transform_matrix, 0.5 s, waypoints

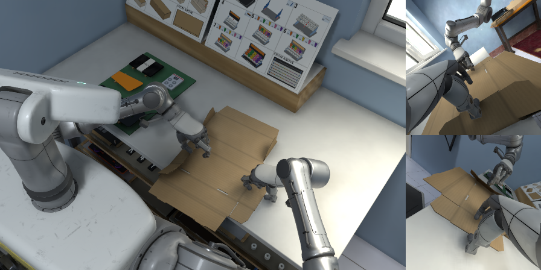R 548 -151 785, 0 8 -100, -1 100 8, 25, tips 15 22 122, 16 81 124, 6 47 80, -11 43 71. L 544 70 828, 1 -30 -95, -1 95 -30, 26, tips 15 -22 122, 17 -81 123, 6 -47 81, -11 -43 71. Base. Camera -95 -352 1854, 54 34 -77, 55 -84 1
right matrix: -1.000 -0.006 0.003 0.548 -0.006 0.997 0.081 -0.151 -0.003 0.081 -0.997 0.785; gripper: 0.025; thumb: 0.015 0.022 0.122; index: 0.016 0.081 0.124; middle: 0.006 0.047 0.080; ring: -0.011 0.043 0.071
left matrix: -1.000 -0.013 0.005 0.544 -0.014 0.955 -0.297 0.070 -0.001 -0.297 -0.955 0.828; gripper: 0.026; thumb: 0.015 -0.022 0.122; index: 0.017 -0.081 0.123; middle: 0.006 -0.047 0.081; ring: -0.011 -0.043 0.071
base: 0.000 0.000 0.000

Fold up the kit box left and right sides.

right matrix: -1.000 -0.007 0.000 0.548 -0.007 0.997 0.077 -0.153 -0.001 0.077 -0.997 0.782; gripper: 0.029; thumb: 0.014 0.017 0.123; index: 0.016 0.079 0.124; middle: 0.006 0.047 0.081
left matrix: -1.000 -0.008 0.002 0.543 -0.008 0.953 -0.303 0.086 0.000 -0.303 -0.953 0.825; gripper: 0.036; thumb: 0.013 -0.012 0.125; index: 0.017 -0.081 0.124
